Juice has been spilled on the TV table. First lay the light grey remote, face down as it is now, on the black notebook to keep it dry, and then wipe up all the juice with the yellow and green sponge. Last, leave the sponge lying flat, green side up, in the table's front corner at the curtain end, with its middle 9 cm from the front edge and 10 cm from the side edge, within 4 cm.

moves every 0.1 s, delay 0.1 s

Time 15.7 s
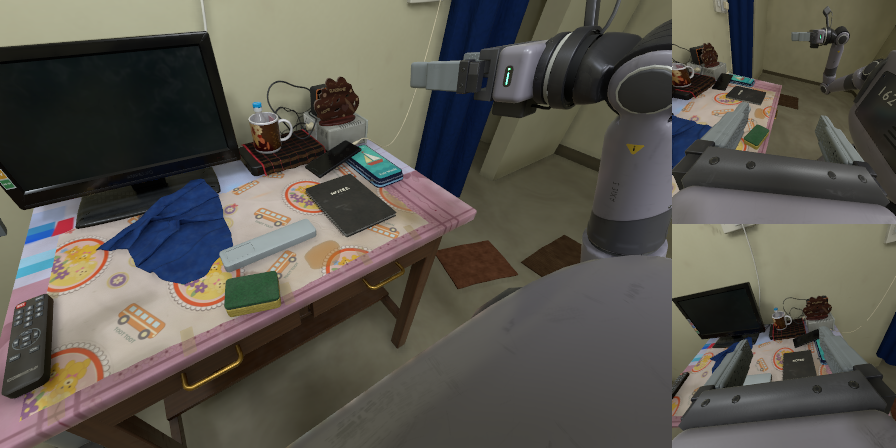C542 R534528359443520580582502558094e593583308 L431543288580519557558497419094e383575199

hold
R493507501500496498500
R482517503499489494500
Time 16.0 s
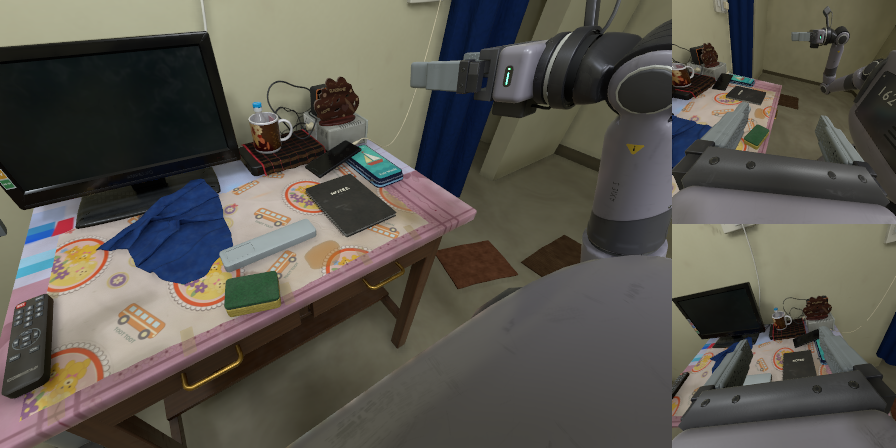C542 R533529359442521579581502559094e593583308 L431543288580519557558497419094e383575199

R475525504498485491500
R474527504498484491500
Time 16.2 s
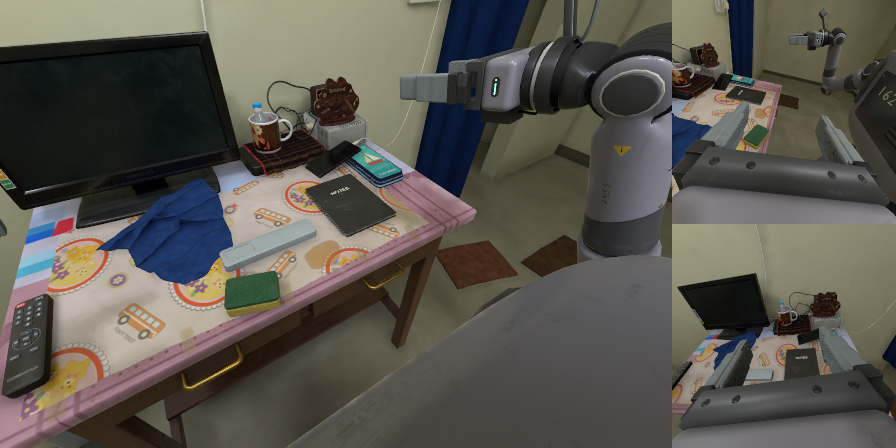C542 R528534359435526571573497568094e593584307 L431543288580519557558497419094e383575199

R474527504499483491500
R474527504499483491500
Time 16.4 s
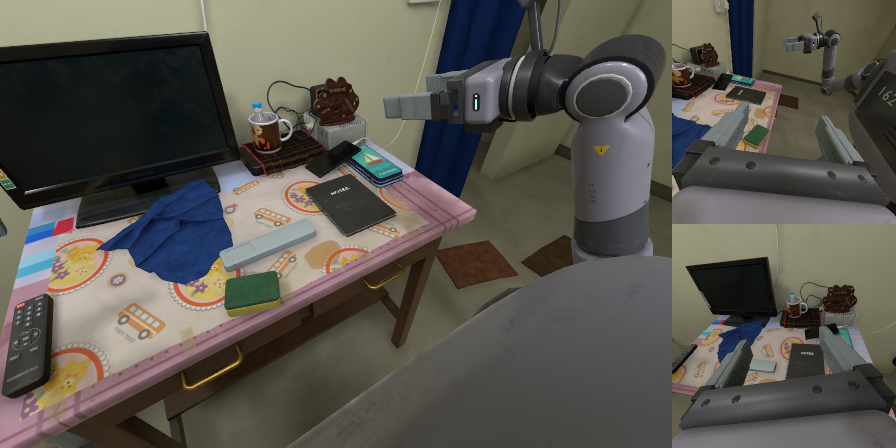C542 R522539360429531563564494576094e592584307 L431543288580519557558497419094e383575199

R474527504498484491500
R474527503498484491497
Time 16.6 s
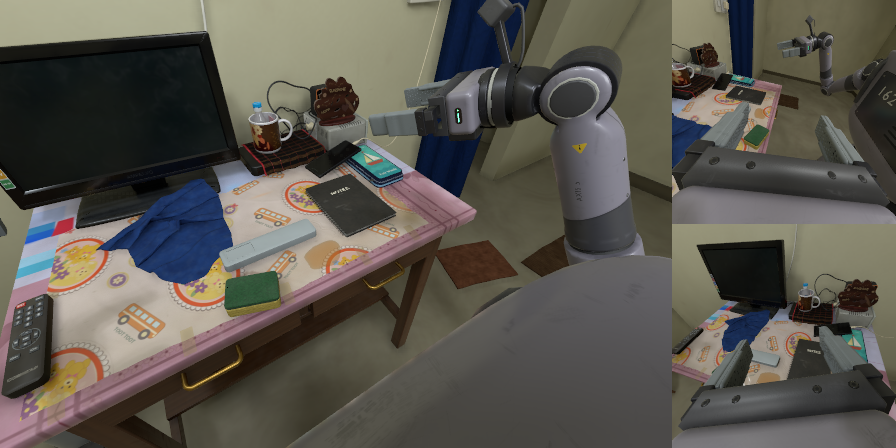C542 R516545361424537553554491584094e592584307 L431543288580519557558497419094e383575199

R475527503499484491500
R475526503499483491495
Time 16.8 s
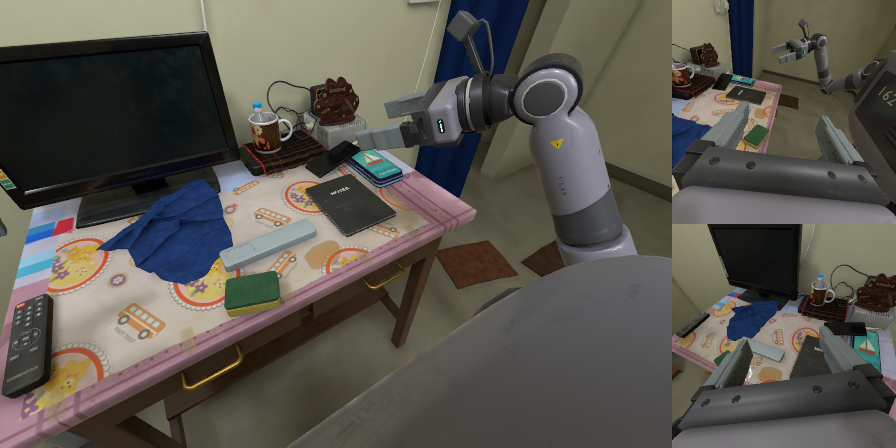C542 R511551362421542544543488590094e592582309 L431543288580519557558497419094e383575199

R476526503498483491500e488496513
R476527504498484491500
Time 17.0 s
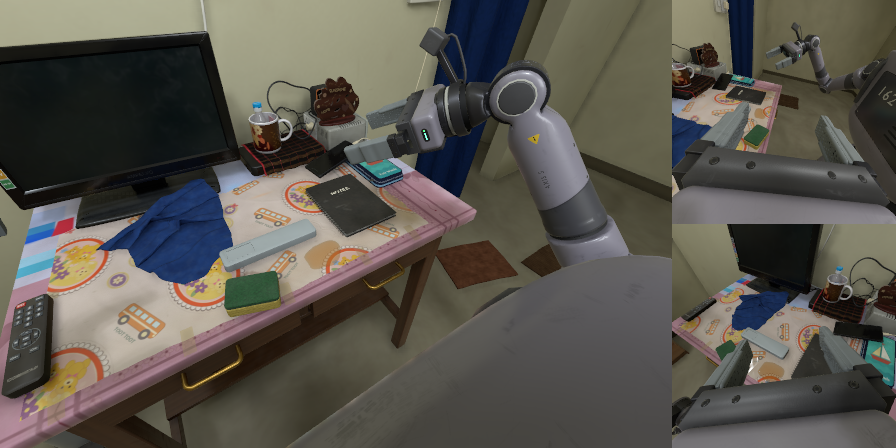C542 R506556362419548533530487594089e589581312 L431543288580519557558497419094e383575199

R476527503498484491500
R476527503499484491496
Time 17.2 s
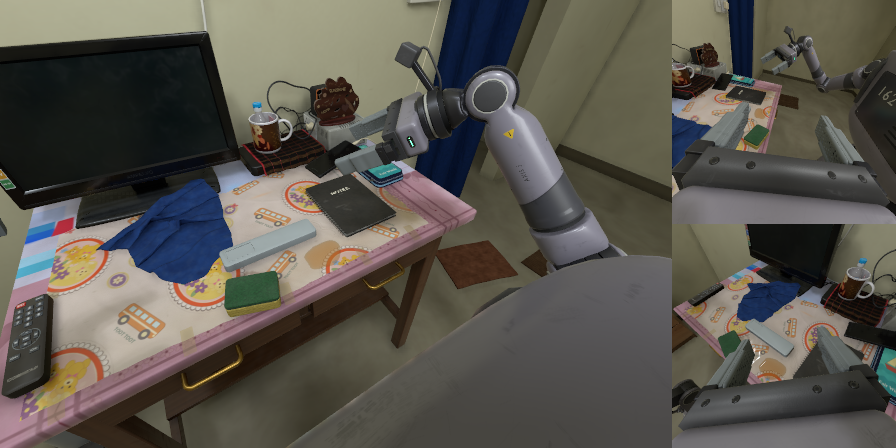C542 R501562363419554522518486597089e586580315 L431543288580519557558497419094e383575199

R477526503499484491500
R477527503498484491500
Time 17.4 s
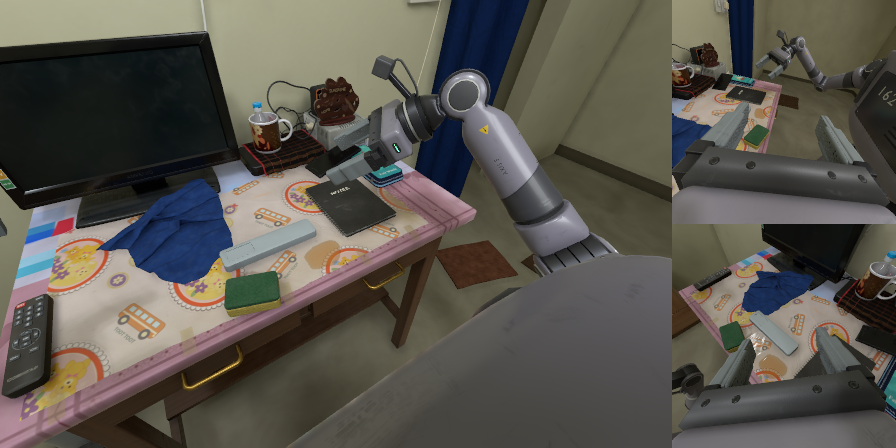C542 R495568363420559512505486599085e582579318 L431543288580519557558497419094e383575199

R477527504498484491500
R477527503498484491497
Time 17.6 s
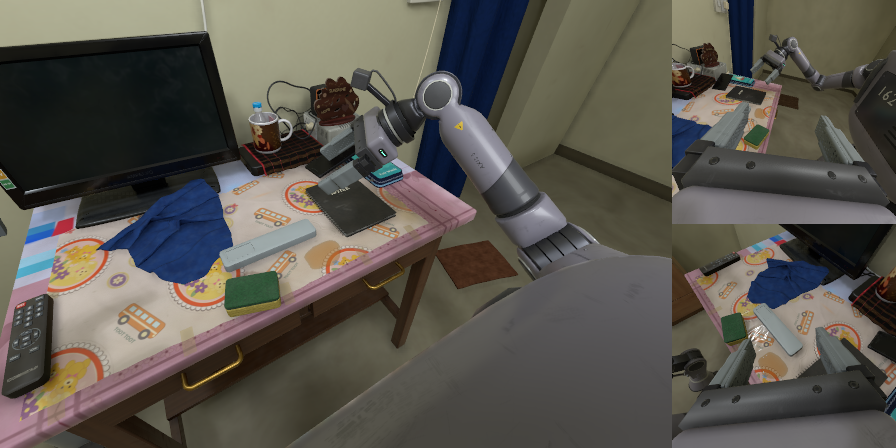C542 R491574364424565502492488599085e576578322 L431543288580519557558497419094e383575199

R478526503499484491500
R478526503499484491500
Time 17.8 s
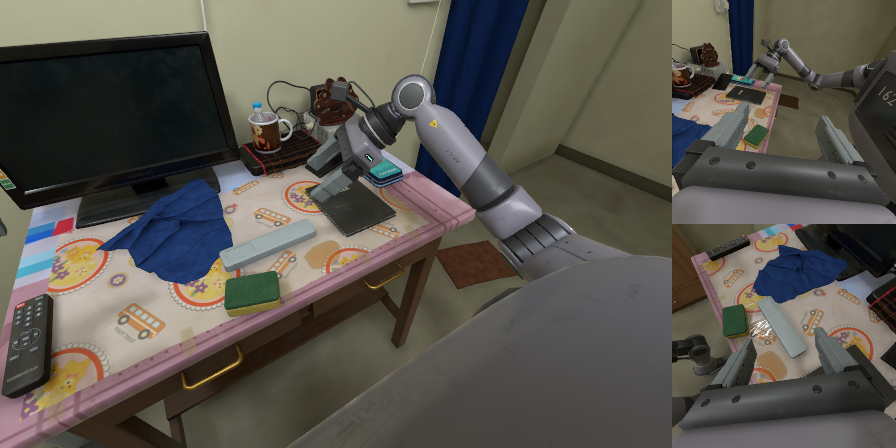C542 R486579365429569492479490597082e569576324 L431543288580519557558497419094e383575199

R478526504499484491500
R478526504499484491500
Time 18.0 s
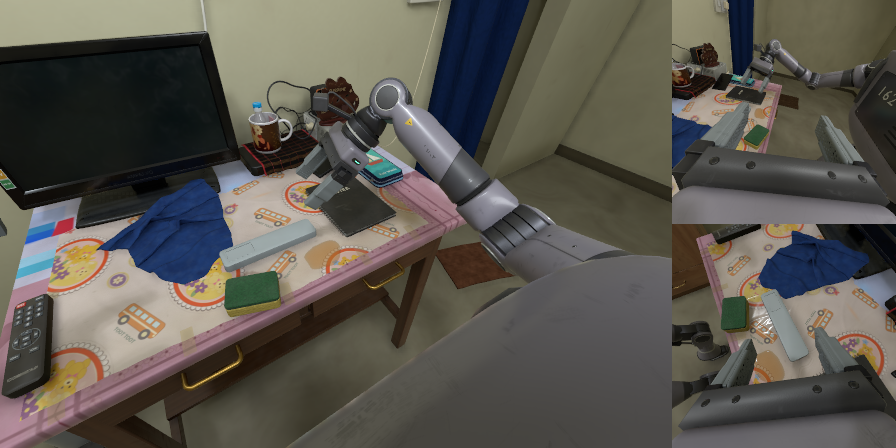C542 R481585365435574483467493594082e562574327 L431543288580519557558497419094e383575199

R479526505499484491500
R480526505498484491500
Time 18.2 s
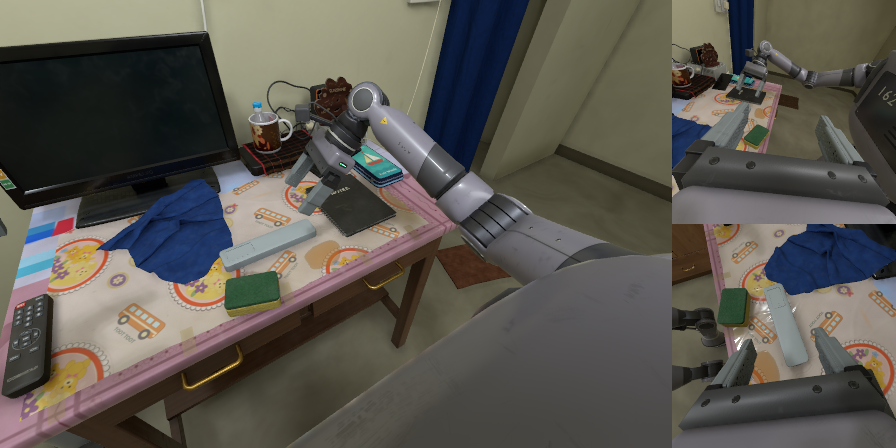C542 R476590366442578474455496589082e554571329 L431543288580519557558497419094e383575199

R485519503499488493500
R493509501
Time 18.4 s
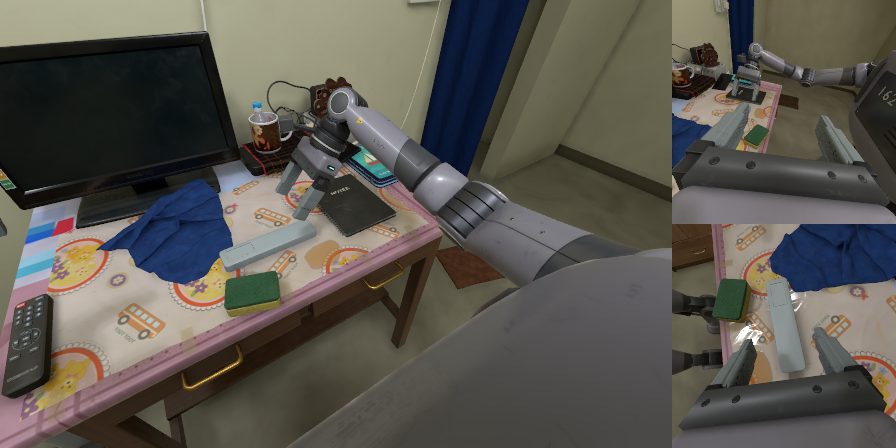C542 R473595367450580468446500584082e546567330 L431543288580519557558497419094e383575198

hold
hold
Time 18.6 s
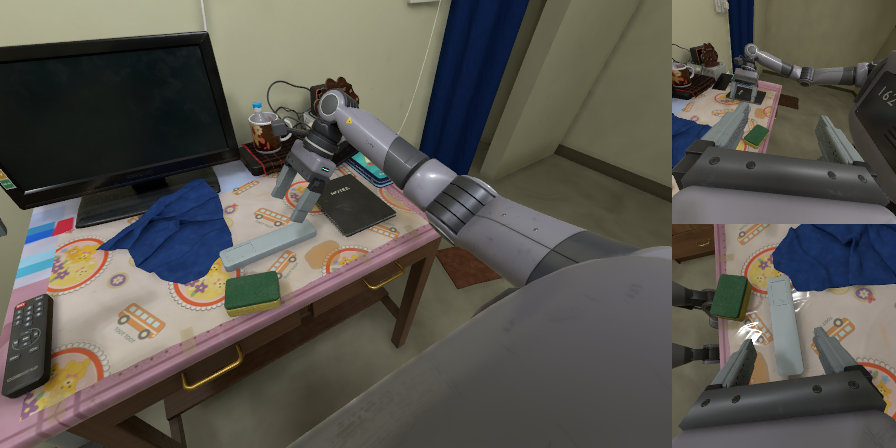C542 R472595367450581468445500584082e545566331 L431543288580519557558497419094e383575199

R499503500
R491518494
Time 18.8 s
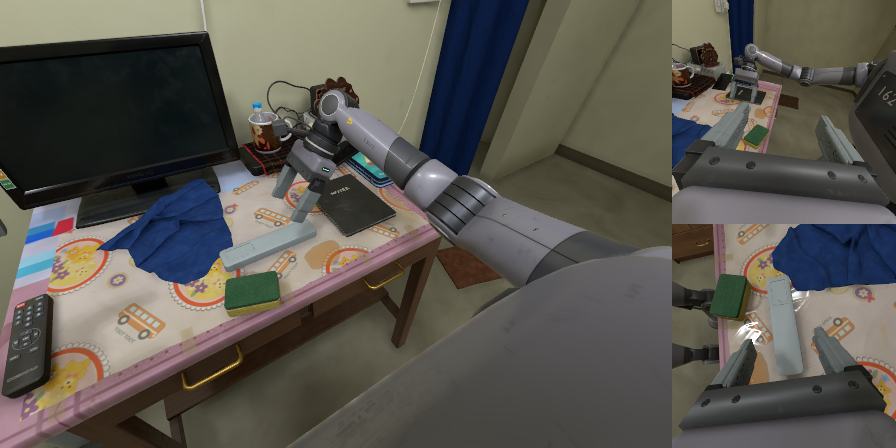C542 R472596367450581468446500584082e545567330 L431543288580519557558497419094e383575199

R482534487500500500497
R479539485
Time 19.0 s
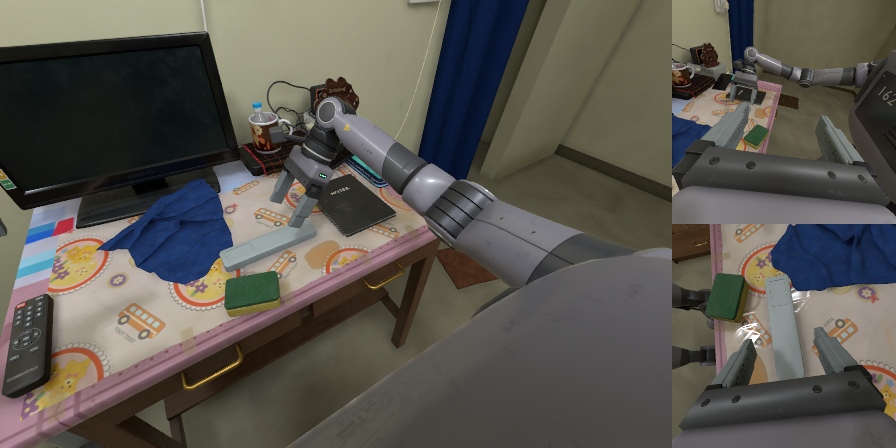C542 R469602364450581468446500584082e544570329 L431543288580519557558497419094e383575199

R481533487500501500500
R486526491e490513491
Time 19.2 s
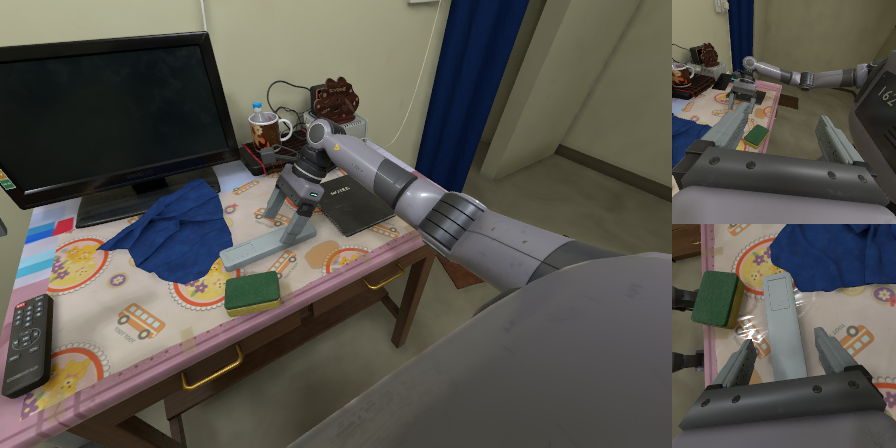C542 R464610361450581468446500584082e541573327 L431543288580519557558497419094e383575199

R490520493
R494510496500500500493
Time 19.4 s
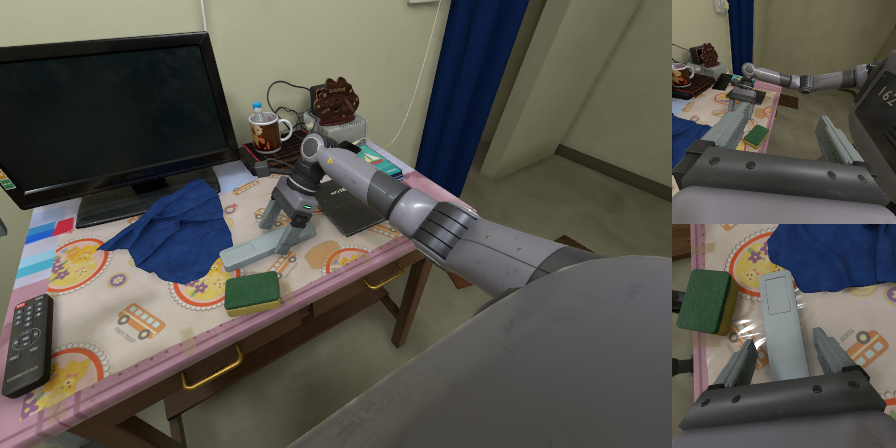C542 R462614360450581468446500584079e539575325 L431543288580519557558497419094e383575199

hold
R500500500
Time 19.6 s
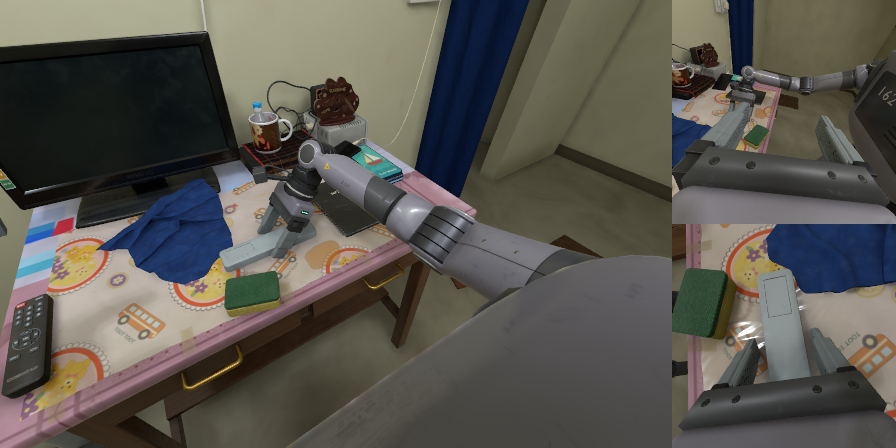C542 R462615359450581468446500584072e539575325 L431543288580519557558497419094e383575199

R500500500500500500460
R500500500500500500460
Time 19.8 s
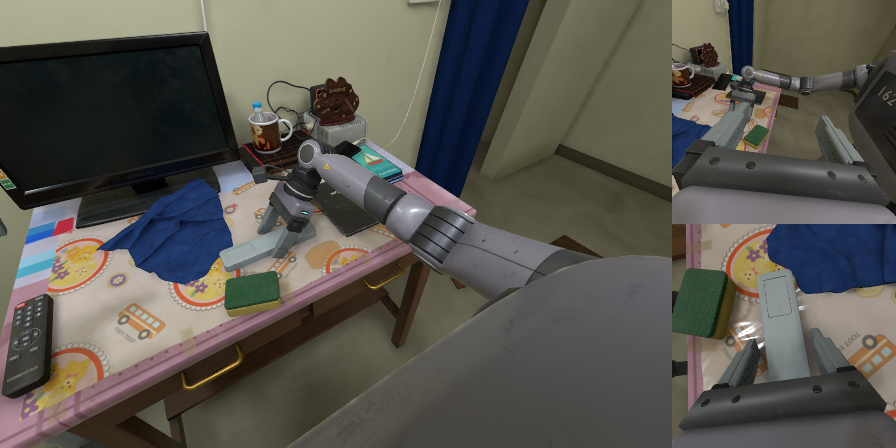C542 R462615359450581468446500584051e539575325 L431543288580519557558497419094e383575199

R500500500500500500490
R500500500500500500490
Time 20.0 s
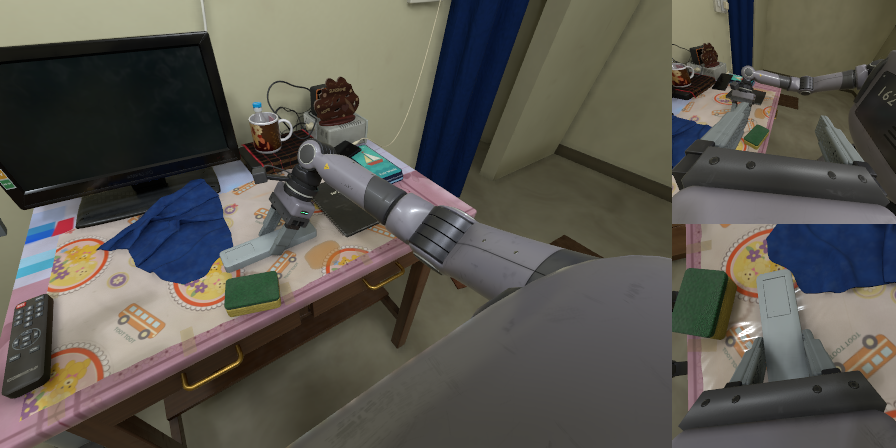C542 R462615359450581468446500584051e539575325 L431543288580519557558497419094e383575199

R500500500500500500490
hold
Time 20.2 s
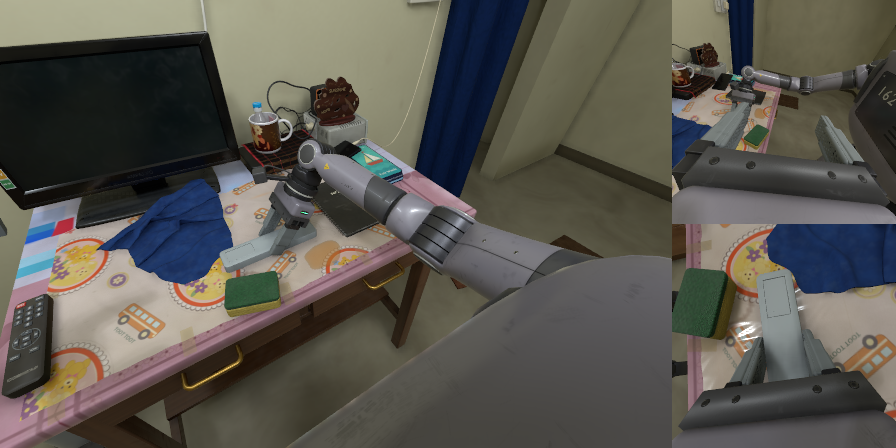C542 R462615359450581468446500584051e539575325 L431543288580519557558497419094e383575199

hold
hold
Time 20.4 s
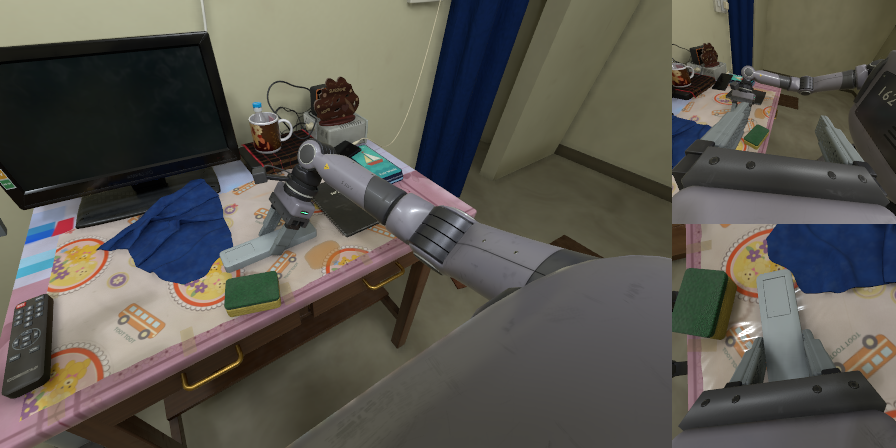C542 R462615359450581468446500584051e539575325 L431543288580519557558497419094e383575199

hold
R501486502500504500500
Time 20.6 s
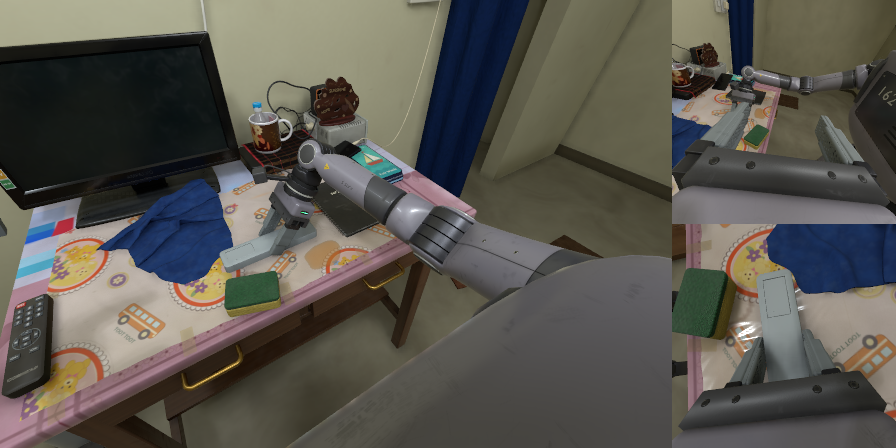C542 R462615359450581468446500584051e539575325 L431543288580519557558497419094e383575199

R502473504500509500500
R508467509500514500500
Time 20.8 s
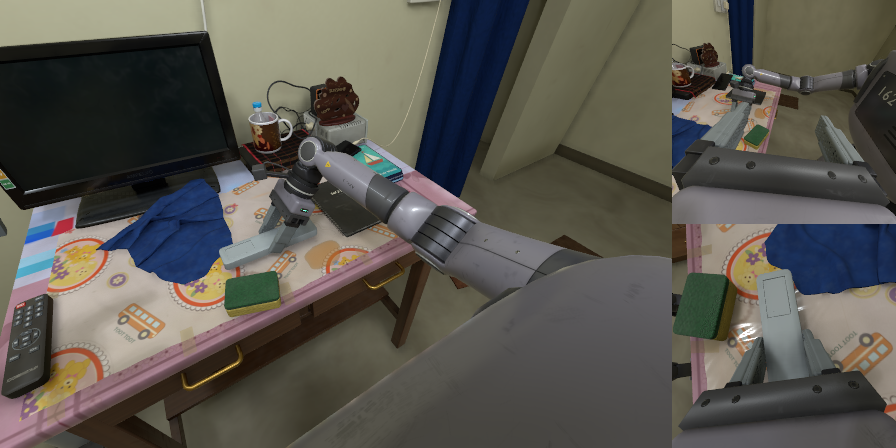C542 R462610360448581472452500588051e542575326 L431543288580519557558497419094e383575198

R514473514500518500500
R520482521500520501500
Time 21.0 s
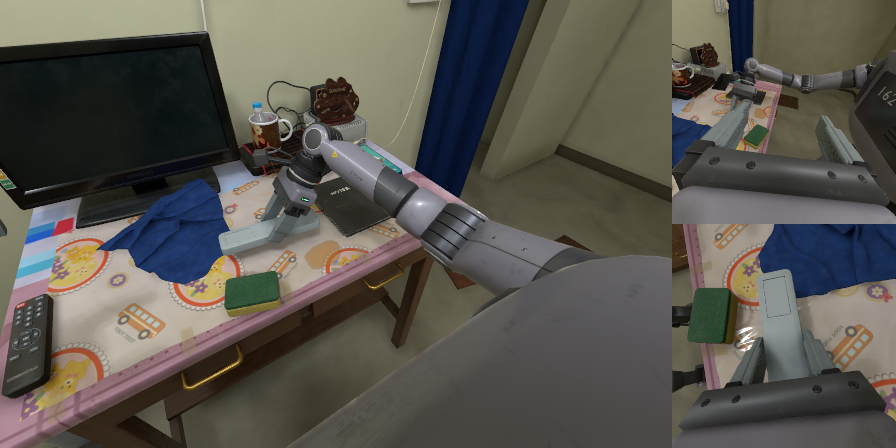C542 R465604363446581479463500593051e546575326 L431543288580519557558497419094e383575199

R524490524500520501500
R526496524499519500500
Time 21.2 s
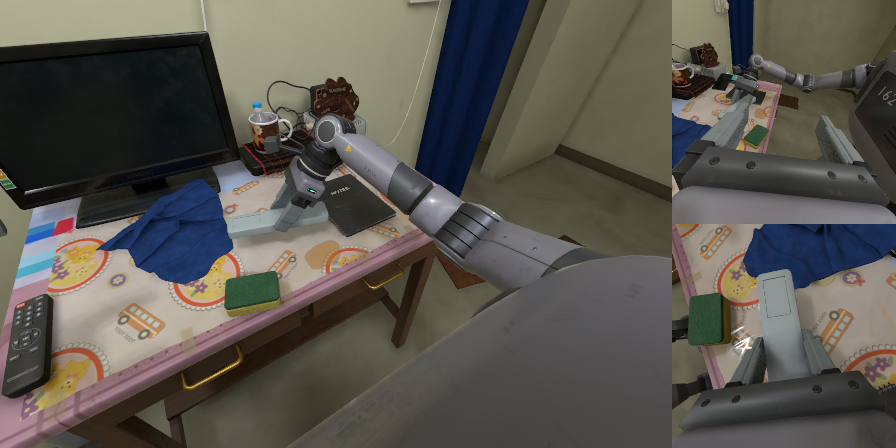C542 R470602368442581487478500597051e551576327 L431543288580519557558497419094e383575199

R527498525500519500500
R527500525500519500500e519505496
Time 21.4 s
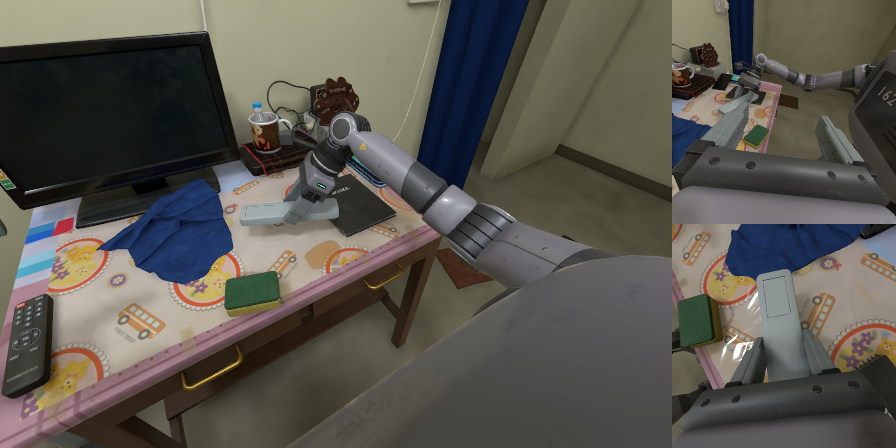C542 R475601373441581495491500600051e556576326 L431543288580519557558497419094e383575199

R527499526500520500500
R527500525500520500500
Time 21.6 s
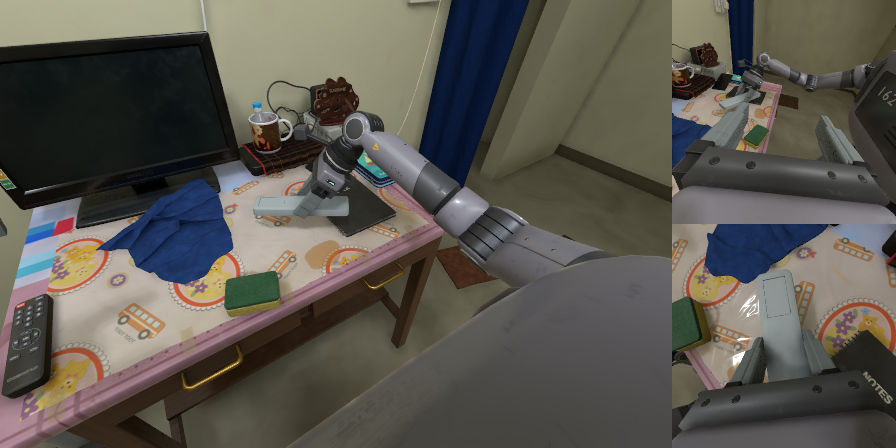C542 R481601379441581503506500600051e560577326 L431543288580519557558497419094e383575198

R528500525500520500500
R528500525500519500500
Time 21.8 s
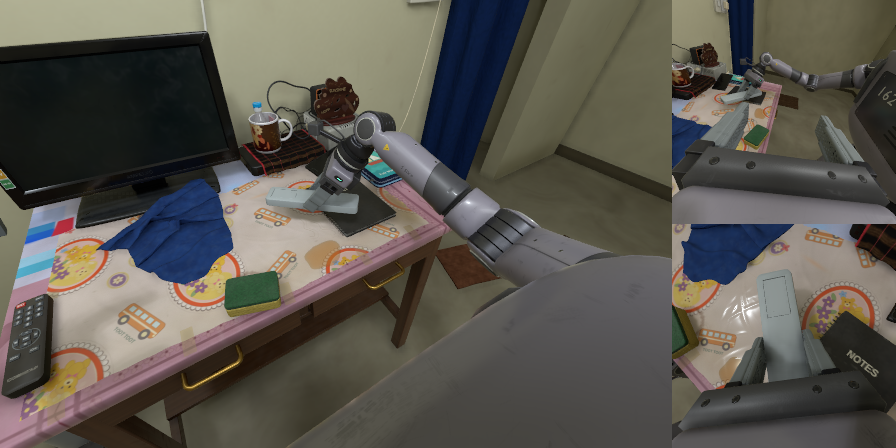C542 R487601384442581512521500598051e564577325 L431543288580519557558497419094e383575199

R528500525501519500500
R528500525501520500500
